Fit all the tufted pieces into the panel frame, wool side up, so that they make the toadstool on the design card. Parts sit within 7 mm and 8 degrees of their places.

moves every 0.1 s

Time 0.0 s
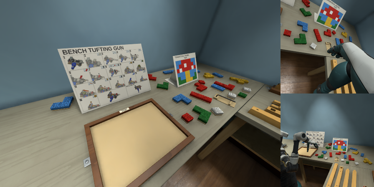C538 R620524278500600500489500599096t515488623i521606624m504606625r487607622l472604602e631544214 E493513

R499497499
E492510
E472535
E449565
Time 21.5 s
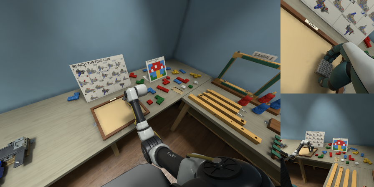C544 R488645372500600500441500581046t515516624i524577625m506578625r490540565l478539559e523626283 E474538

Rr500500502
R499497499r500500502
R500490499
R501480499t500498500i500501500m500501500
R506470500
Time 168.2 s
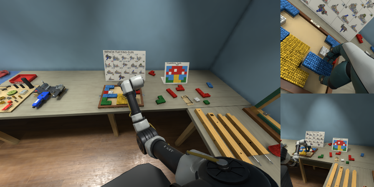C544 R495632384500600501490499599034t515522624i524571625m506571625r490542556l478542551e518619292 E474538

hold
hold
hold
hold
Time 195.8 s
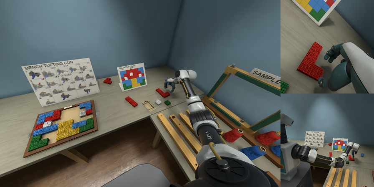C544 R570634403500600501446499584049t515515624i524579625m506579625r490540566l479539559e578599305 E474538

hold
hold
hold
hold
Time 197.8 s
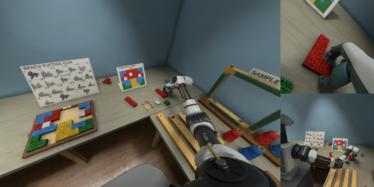C544 R569646403500600501446500584037t515520624i524573625m506572625r490540566l479539559e576602304 E474538

Rt500503500i500496500m500495500
Rt501500500i499500500m500499500
R500497498t501506499i499498500m500497499r500500499
R500495498t501513498i499495499m500495498r500500497l500500497
R500490498t501516496i500493498m500493497
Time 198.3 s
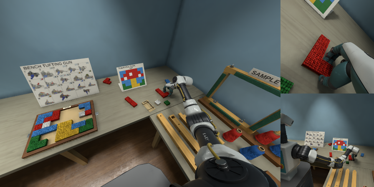C544 R569646403500600500446500584035t515521624i523571625m506571625r490540564l479539558e576602304 E474538

R499483498t500515497r500500497
R500473497500498500500t500516497i500492499m500491498r500500497l501501498
R501469495500496500500i499492499r500500497l501501498
R502474492500492500500r500500497l500501498
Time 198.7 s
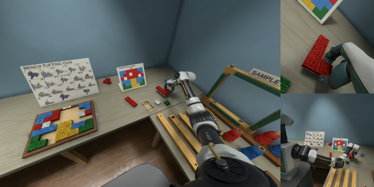C544 R570636402500600501443500582034t515522624i524571625m507571626r490540561l479540555e579600304 E474538

R502483489500487500500m499491497r500500497l500500498
R503489487500484500500
R503493487500484500500r500501497l500501498
R502496487500485500500
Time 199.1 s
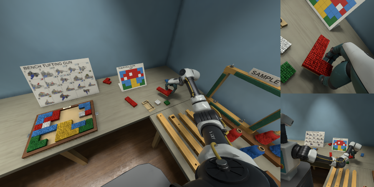C544 R571632397500600501426500567034t515522624i524571625m506570625r490541558l479541552e583596304 E474538

R502497488500486500500
R502498490500489500500
R501498493500493501500t501516496r499501499l500500499
R500497496
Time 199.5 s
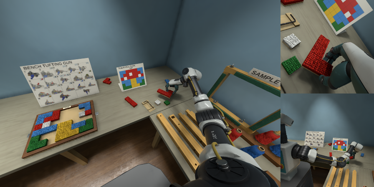C544 R572632394500600501417499556034t515522624i524571625m506570625r490541556l478542551e585594304 E474538

R500497497500499500500
Rr500502499
hold
hold
B500501505
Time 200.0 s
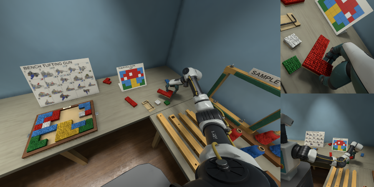C544 R572632394500600501417500556034t515522624i524571625m506570625r490543556l478542551e585594304 E474538

B499502513
B498503523
B497504532
B497505541
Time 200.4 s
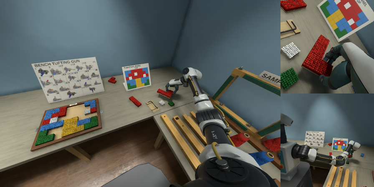C544 R572632394500600501417499556034t515522624i524571625m506570625r490543556l478542551e585594304 E474538

B497506548
B496507556
B495507562
B494508568
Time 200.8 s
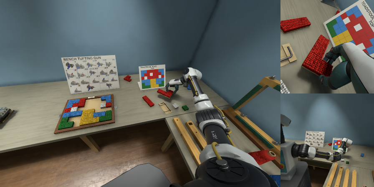C544 R572632394500600501417500556034t515522624i524571625m506570625r490543556l478542551e585594303 E474538

B494509573
B494509576
B494510579
B494510580
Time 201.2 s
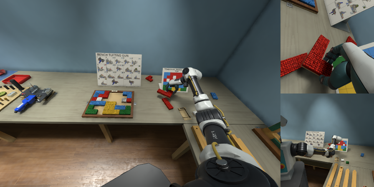C544 R572632394500600501417500556034t515522624i524571625m506570625r490543556l478542551e585594304 E474538

B493510579
B493509580
B494509576
B494509574
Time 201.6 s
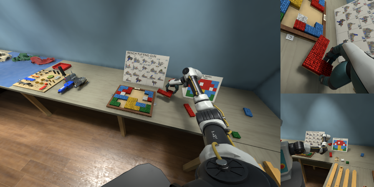C544 R572632394500600501417500556034t515522624i524571625m506570625r490543556l478542551e585594304 E474538

B494509570
B495508563
B496507557
B496506551
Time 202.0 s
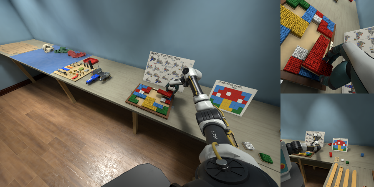C544 R572632394500600501417500556034t515522624i524571625m506570625r490543556l478542551e586594304 E474538

B497505543
B497504535
B498503527
B499502517
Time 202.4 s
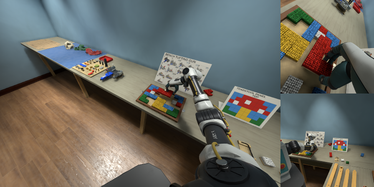C544 R572632394500600501417500556034t515522624i524571625m506570625r490543556l478542551e586594304 E474538

B499501508
hold
hold
R498504498
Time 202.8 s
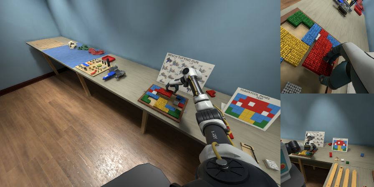C544 R572632394500600501417500556034t515522624i524571625m506570625r490543556l478542551e585594304 E474538

R497510498500499500500
R497513497
R499511498
R499509498
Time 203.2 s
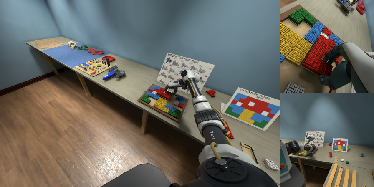C544 R571638394500600501416500555034t515522624i524571625m506570625r490543556l478542551e584596303 E474538

R499506498
R500506498
R500507498
R498507499
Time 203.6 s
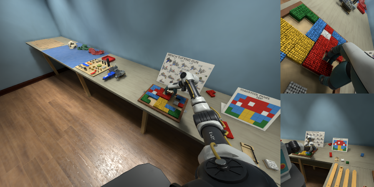C544 R571641394500600500416500555034t515522624i524571625m506570625r490543556l478542551e583597303 E474538

R497506500
R498503500
R499501499t500512498i500494499m500494499
Rt500504500i500498500m500498500
